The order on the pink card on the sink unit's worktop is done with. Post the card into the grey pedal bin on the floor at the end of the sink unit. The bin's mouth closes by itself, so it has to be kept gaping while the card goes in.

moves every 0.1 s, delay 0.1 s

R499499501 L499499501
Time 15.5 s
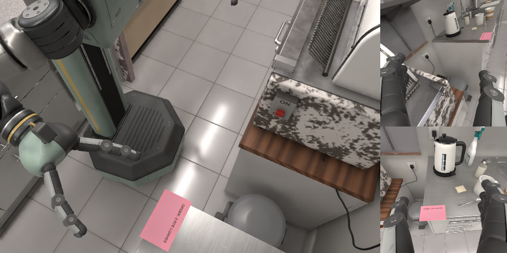C561 R466621287577543453453489413126t500425645i523574647m500574647r477574647e351632329 L548626422518526405407536492126t500576645i523426647m500426647r477426647e518650549

Rr500503499
Rr500511495
Rr500517491
Rr500521487
Rr500516489
Rr500511492
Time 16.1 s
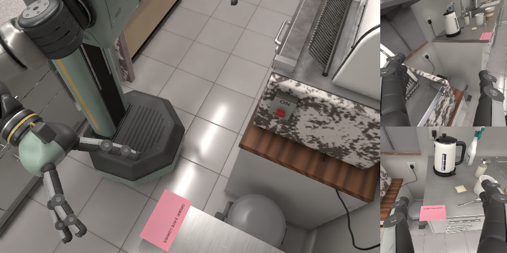C561 R466621287577543453453489413126t500425645i523574647m500574647r477595635e351632329 L548626422518526405407536492126t500576645i523426647m500426647r477426647e518650549

Rr500507495
Rr500505496
hold
R500500500502501499500t500504500i500496500m500496500
R500500500506503498500t500507500i500493500m500493500
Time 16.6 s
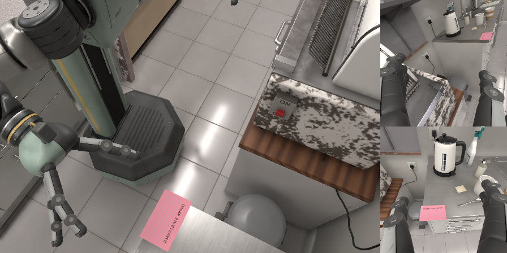C561 R466621286577543453452490413126t500425645i523573647m500573647r477600631e352632329 L548626422518526405407536492126t500576645i523426647m500426647r477426647e518650549

R501501499513505495500t500510500i500490500m500490500
R503502498521508493500t500511500i500490500m500490500
R504503497528513490500t500509500i500490500m500490500
R505504497534516488500t500508499i500490499m500490499e504479492
R505504497537519488500t500506499i500489499m500489499
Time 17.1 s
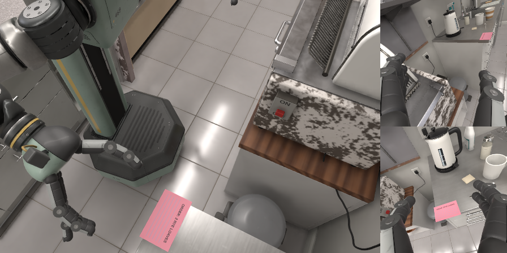C561 R468623285575551459438534429100t500439645i523557647m500557647r477600632e354625326 L548626422518526405407536492126t500576645i523426647m500426647r477426647e518650549

R505505498538520488500t500506500i500489500m500489500
R505506498538522488500t500507500i500489500m500489500e504482494
R505507498537523489500t500508500i500489500m500489500
R504508499536524490500t500509500i500489500m500489500e505488493
R505509500535525490500t500509500i500495500m500495500e505487495
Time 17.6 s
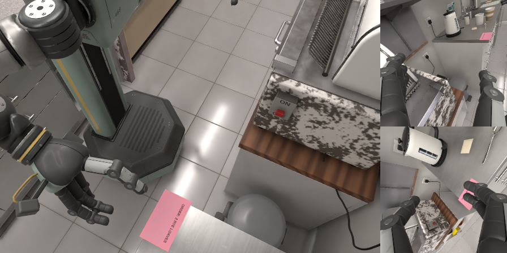C561 R471627284572562468434575498074t500449645i523540646m500540646r477600632e357617322 L548626422518526405407536492126t500576645i523426647m500426647r477426647e517650549

R505509500535526491500t500510500i500496500m500496500e506488494
R504510501535527491500t500510500e507495492
R503511501534528491500t500505500i500499500m500499500e508501491
R503511501533528491500t500501500i500496500m500496500r500502498e506499494
R503513501533529491500t500501499i500499500m500499500r500503497e502493499
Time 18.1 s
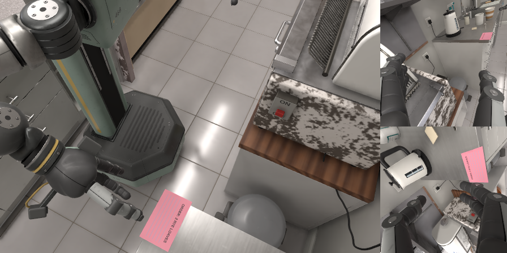C561 R474634284568569475465560572060t500458645i523536646m500536646r477599632e361614318 L548626422518526405407536492126t500576645i523426647m500426647r477426647e518650549

R503514502533530492500t500504499e501492499
R503514503532530492500i500498500m500498500r500503497e503498497
R503515504532531492500t500508499i500494499m500494499r500501499e504504495
R502517504531531492500t500502500i500501500m500501500r500504496e503507496
R502518504530531492500i500502500m500502500r500503498
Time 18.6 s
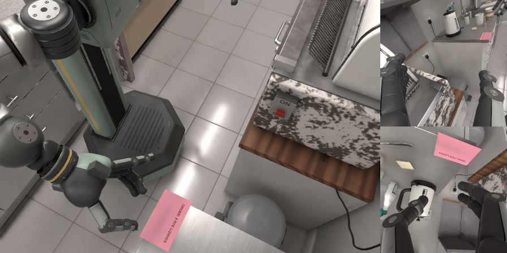C561 R476643285565573480523506597051t500464644i523532646m500532646r477598633e362614317 L548626422518526405407536492126t500576645i523426647m500426647r477426647e517650549

R502519505530531492500
R501520505531532492500r500504496
R501521505531533491500
R501523505530532491500
R500524505529532492500e497508502
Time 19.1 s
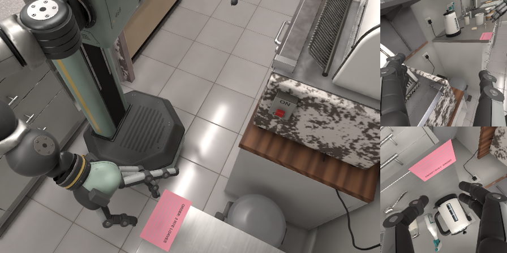C561 R477654287565574483569452555054t500463644i523535646m500535646r477602629e361616318 L548626422518526405407536492126t500576645i523426647m500426647r477426647e517650549

R500524506529532492500e497509502
R500523506527529492500e495509503
R500520505523525493500
R499515504517518494500
R499509503511512496500
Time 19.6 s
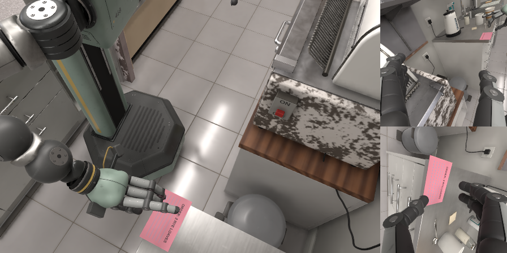C561 R477666290566573484573432491054t500463644i523535646m500535646r477602629e359620320 L548626422518526405407536492126t500576645i523426647m500426647r477426647e518650549

R499504502506506498500
hold
hold
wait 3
R499498502500501500500
hold
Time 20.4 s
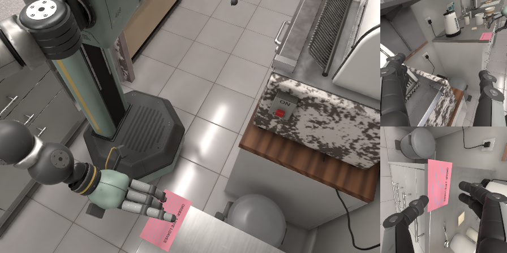C561 R477668290566573484571432483054t500463644i523535646m500535646r477602629e358621320 L548626422518526405407536492126t500576645i523426647m500426647r477426647e518650549

hold
R499500500
R500504500
R501509500
R503516499
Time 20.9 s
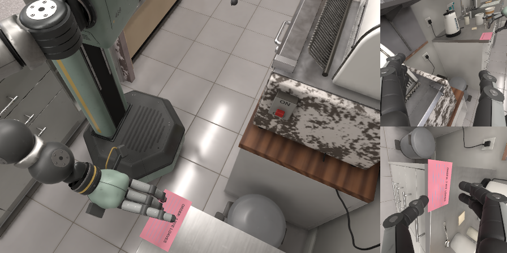C561 R478669290566573484571432482054t500463644i523535646m500535646r477602629e358621320 L548626422518526405407536492126t500576645i523426647m500426647r477426647e518650549

R505523498
R506527497e506505494 Le500499500
R505526497e506506495
R503519498
R501512499
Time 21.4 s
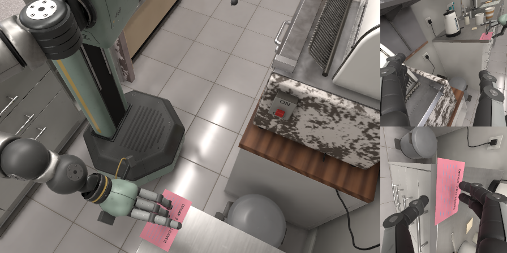C561 R481682288566573484571432482054t500463644i523535646m500535646r477602629e361622317 L548626422518526405407536492126t500576645i523426647m500426647r477426647e518650549

R500509500499499500500
R499508502
R495505503500500500500
R491503505
R490502505
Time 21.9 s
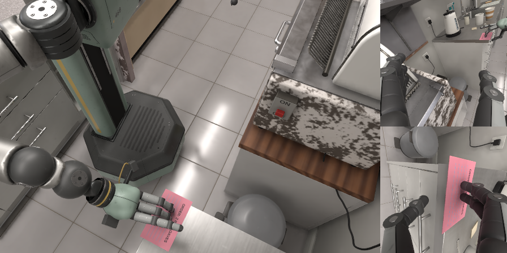C561 R480685289567572484570431483058t500463644i523539646m500538646r477602629e360622319 L548626422518526405407536492126t500576645i523426647m500426647r477426647e518650549

R491500505i500496500m500496500
R494495503i500495500
R497491502m500495500
R499492501
R499496501i500500501m500499500
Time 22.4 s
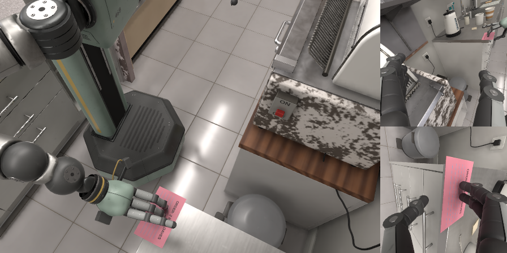C561 R477683290567573484571432483054t500463645i523535646m500535646r477602629e358622321 L548626422518526405407536492126t500576645i523426647m500426647r477426647e518650549

Ri500501500m500501500
hold
Rt500501500i500498499m500498500
R499499501499500496500t500505500i500495500m500495500
R498499501498499492500
R497499502497499489500i500495500m500495500e485513519
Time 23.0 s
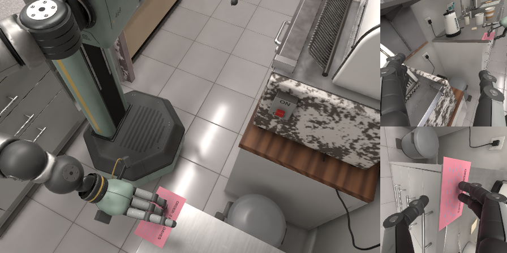C561 R477683290569570484568429484050t500465645i523532646m500532647r477602629e355623323 L548626422518526405407536492126t500576645i523426647m500426647r477426647e518650549

R497499502497499487500t500504500i500495500m500495500
R498499502497498486500t500504500i500495500m500495500
R498499502497498487500t500504500i500495500m500495500
R498500503498499487500t500504500i500495500m500495500e490520520
R499499502498499487500t500504500i500495500m500495500
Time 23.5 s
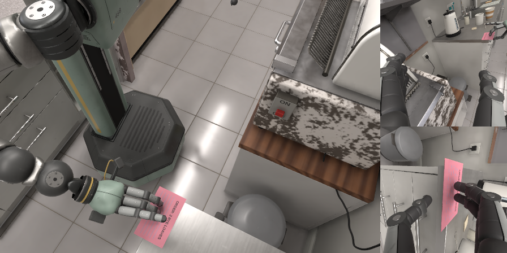C561 R477682291584551482550414489037t500470645i523525646m500525646r477602629e348632335 L548626422518526405407536492126t500576645i523426647m500426647r477426647e518650549

R499499502497498489500t500504500i500495500m500495500e495509511
R498500502497498490500t500504500i500495500m500495500e497499505
R498500502498499490500t500504500i500495500m500495500e498500504
R498500502498499491500t500504500i500495500m500495500e499502503
R499499502498499492500t500504500i500495500m500495500
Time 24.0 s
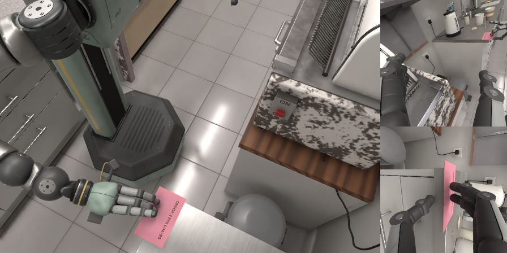C561 R477682292593532483531405494025t500476645i523518646m500518647r477602629e346634339 L548626422518526405407536492126t500576645i523426647m500426647r477426647e518650549

R499499502499499493500t500504500i500495500m500495500e501503500
R499499501499500494500t500504500i500495500m500495500e501497497
R499500501499500496500t500504500i500495500m500495500
Rt500504500i500495500m500495500
R499499501500500499500t500504500i500495500m500495500
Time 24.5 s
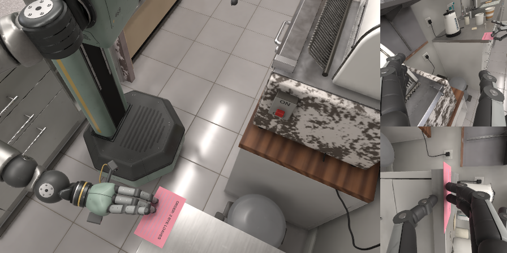C561 R477682292596521483521402496012t500481645i523511647m500511647r477602629e346635338 L548626422518526405407536492126t500576645i523426647m500426647r477426647e518650549

Rt500504500i500495500m500495500
R499499501t500504500i500495500m500495500
R499495502t500504500e500493498
R498490504t500499500i500499499m500499499e499486498
R496485507t500503499i500497499m500496498r500498502e497479500
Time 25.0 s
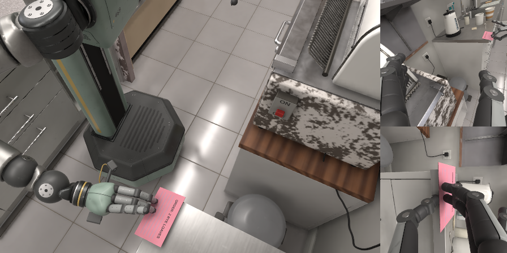C561 R476680292596521483521402496002t500486645i523505647m500506647r477602629e346632338 L548626422518526405407536492126t500576645i523426647m500426647r477426647e518650549

R494480509t500507497i500495497m500494497r500496504e497474502
R495482509t500511496i500492497m500491497r500494505e497478503
R497488506t500509496r500494505e498484501
R498494503t500507497i500496498m500491496r500494505
R499497501t500508497i500497499m500490495r500494505
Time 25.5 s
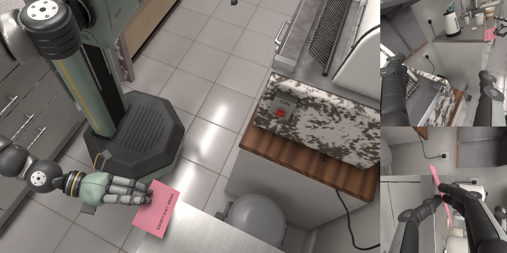C561 R475673296596521483521402496000t500489644i523499644m500504647r477596634e345622339 L548626422518526405407536492126t500576645i523426647m500426647r477426647e517650549

Ri500498499r500493505
hold
R500499502500499500500
R504498504500496502500r500496502
R510496507500493505500
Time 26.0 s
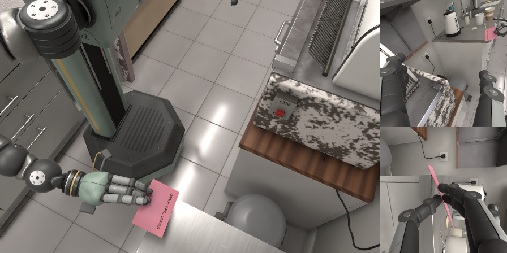C561 R475672296596522484521402497000t500489644i523500644m500504646r477589640e345621338 L548626422518526405407536492126t500576645i523426647m500426647r477426647e517650549

R518495511500489510500m500490495r500496502
R525494516500486514500r500495503
R530496520500485515500
R532500523499486516500
R535506527498487517500
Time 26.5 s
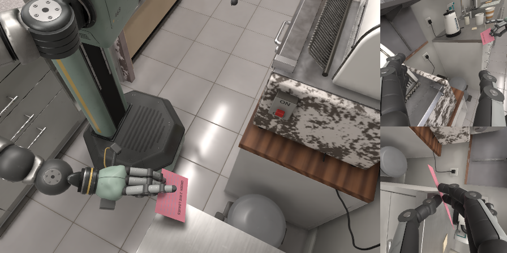C561 R487672304590543506542410504000t500489644i523500644m500504646r477582644e357612322 L548626422518526405407536492126t500576645i523426647m500426647r477426647e517650549

R537513531497489516500
R535521531497493514500
R532527530497497513500
R527532529498500511500
R523537527498502509500
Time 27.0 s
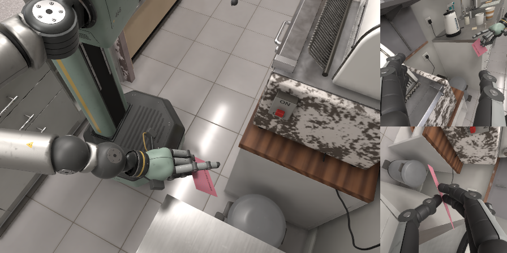C561 R505683320573566515565425516000t500489644i523500644m500504646r477581644e383616302 L548626422518526405407536492126t500576645i523426647m500426647r477426647e517650549

R520541524498504507500
R517544522499506505500
R514547520500507504500
R512548518500508503500
R509549517499508503500
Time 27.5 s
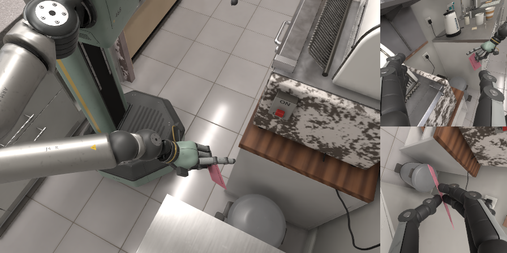C561 R515708332566575508574433510000t500489644i523500644m500504646r477581644e406627294 L548626422518526405407536492126t500576645i523426647m500426647r477426647e517649549

R507549515499508502500t500507497i500499500m500489495
R506549513500509501500e533528501
R505550512500509501500e533528503
R504550511500509500500
R502551511500509500500
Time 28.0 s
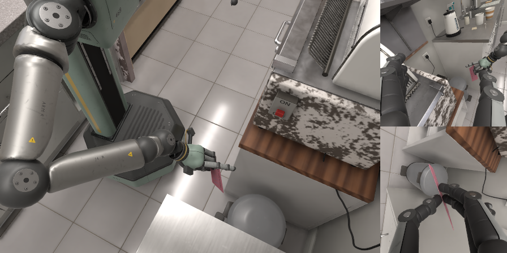C561 R520735339564577497577436498000t500489644i523500645m500504646r477581644e424643296 L548626422518526405407536492126t500576645i523426647m500426647r477426647e517650549

R501551510500509499500i500497499m500488494
R500551508500510499500
R499551507500510499500e522536519
R499551507500509499500e522536522
R499552506500509498500e518537525
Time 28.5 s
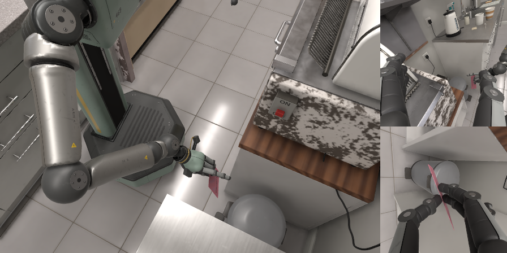C561 R520764343563576486575435484000t500488644i523500645m500504646r477581644e436664305 L548626422518526405407536492126t500576645i523426647m500426647r477426647e517650549

R498551506500509498500e515537528
R497547505500508498500e513534529
R497542504500507498500e510531528
R498530503499506499500e507523522
R498518502e504514515
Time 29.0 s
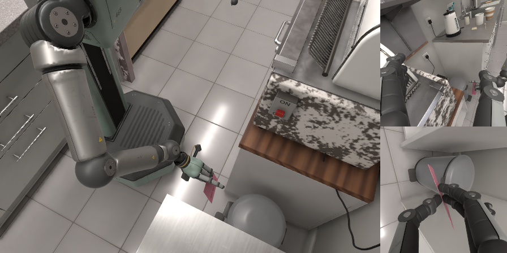C561 R520790345563574476569433473000t500488644i523500645m500504646r477581644e442681320 L548626422518526405407536492126t500576645i523426647m500426647r477426647e517650549

R499508500500501500500
R499502500
hold
hold
hold
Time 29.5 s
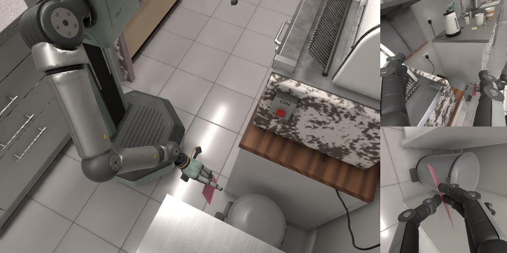C561 R520793345562574475569433472000t500488644i523500645m500504646r477581644e443682321 L548626422518526405407536492126t500576645i523426647m500426647r477426647e517650549

hold
hold
R500500499
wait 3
R499500501 L499501500
R499505500e501507500 L499506500e501508499
R500513500e501514500 L499513500e501515498
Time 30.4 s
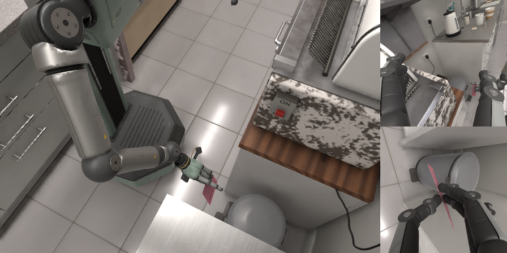C561 R520794345562574475569433472000t500488644i523500645m500504646r477581644e443683321 L548626422518526405407536492126t500576645i523426647m500426647r477426647e517651549

R500519500e501520501 L499519500e500521499
R500523500e501523504 L499523500e498523501
R499524500e501523504 L498524500e498522501
R499521500e501521502 L498520500e499521500
R499517500e500519500 L499517500e501519499
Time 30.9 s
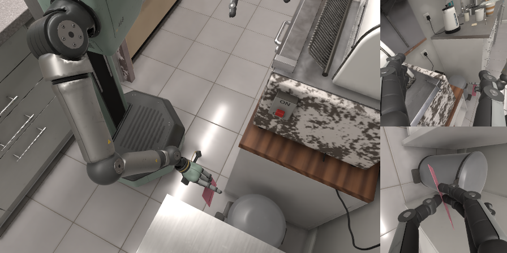C561 R520806345562574475569433472000t500488644i523500645m500504646r477581644e443695323 L548638422518526405407536492126t500576645i523426647m500426647r477426647e516662550

R499517500e500519500 L499517500e501519499
R500517499e500519499 L499517500e501519499
R500519500e501521500 L499519500e500521500
R500519500e501521500 L499519500e501521499
R499519500e501521500 L499519501e501521499
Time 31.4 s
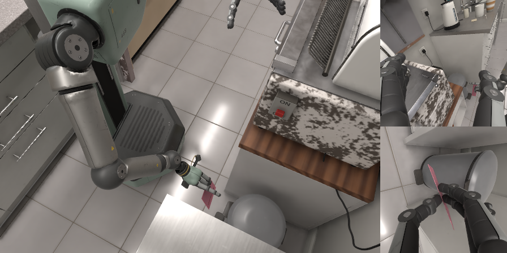C561 R520816345562574475569433472000t500488644i523500645m500504646r477581644e443705322 L548649422518526405407536492126t500576645i523426647m500426647r477426647e517673550

R499519500e500520500 L499519501e500521499
R500519500e500520501 L499519500e500520500
R500516500e500519499 L498517500e502518499
R499511500e500516496 L499512500e504516498
R499505500t500507498m500487493 L499505500e503509498
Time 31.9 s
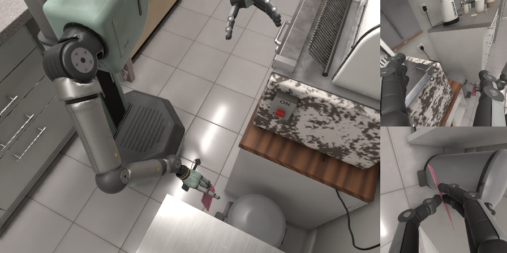C561 R520826345562574475569433472000t500488644i523500645m500504646r477581644e443715321 L548659423518526405407536492126t500576645i523426647m500426647r477426647e517683549

hold
hold
hold
R500500500
R500500500500501499500
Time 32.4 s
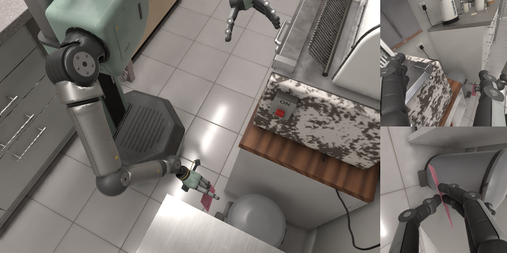C561 R520827345562574475569433472000t500488644i523500645m500504646r477581644e443716321 L548660422518526405407536492126t500576645i523426647m500426647r477426647e517683549

R502505499500503500500
R504511497500505500500
R507519494500508500500
R509525493501510501500 L499499500
R513522492501509501500
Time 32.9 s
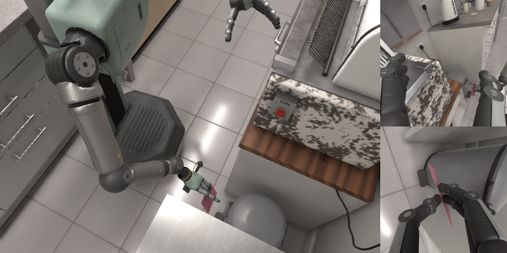C561 R522834343559574469566433465000t500488644i523500645m500504646r477581644e445722329 L548660422518526405407536492126t500576645i523426647m500426647r477426647e517683549

R515516491501507501500
R515508491501504501500e513504512
R515501493501502502500
R512492495
R506484497501500502500
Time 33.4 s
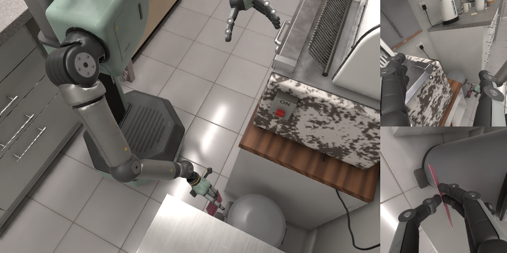C561 R530839339554577465564436458000t500488644i523500645m500504646r477581644e450723334 L548660422518526405407536492126t500576645i523426647m500426647r477426647e518683549

R503477497501500502500
R502472499502500503500
R504464498503501504500e495481475
R506456497504501506500e495478473
R510450495504501506500e494479476
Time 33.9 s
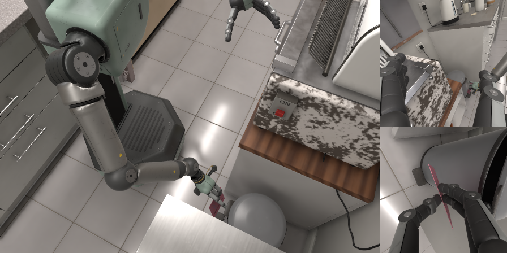C561 R532825338549581468567441455000t500488644i523500645m500504646r477578646e447715322 L548660422518526405407536492126t500576645i523426647m500426647r477426647e517684549

R512449493504500506500e495483482
R517449490504501505500e501486488
R522453487503501504500e509489494
R530461483501501502500e517491500
R537469480500502500500e523493504
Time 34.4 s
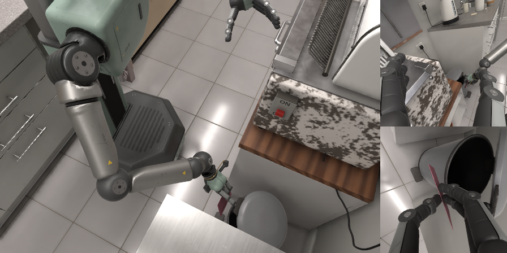C561 R541799333542587473572450451000t500488644i523500645m500504646r477579646e448707316 L548660422518526405407536492126t500576645i523426647m500426647r477426647e517683549

R541483477499502499500e527495508
R543497475497501497500
R540510477496500496500
R535520479497500495500
R527526484497500495500
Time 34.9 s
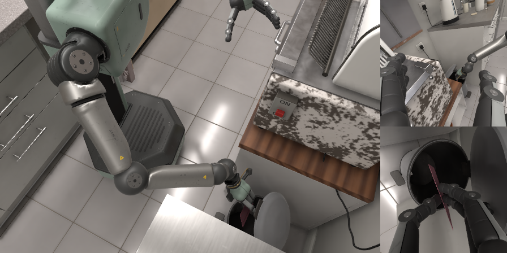C561 R563797321544584468568445451000t500488644i523500645m500504646r477579645e463707323 L548660422518526405407536492126t500576645i523426647m500426647r477426647e518683549

R519528489
R512523494498499498500
R506516496
R502508498
R500502500500500499500
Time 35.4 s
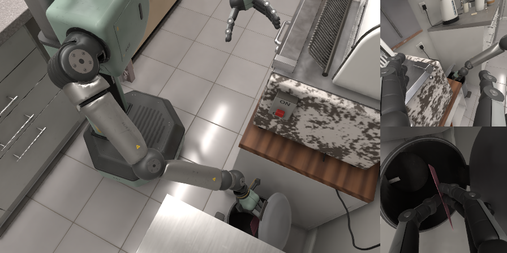C561 R571809316548581466566441453000t500488644i523500645m500504646r477580645e471710333 L548660422518526405407536492126t500576645i523426647m500426647r477426647e518683549

hold
hold
R499500500t500506498i500499499m500490495
R499502500t500502499m500496498r500501500
R499504500t500499500i500501500m500501500r500499500
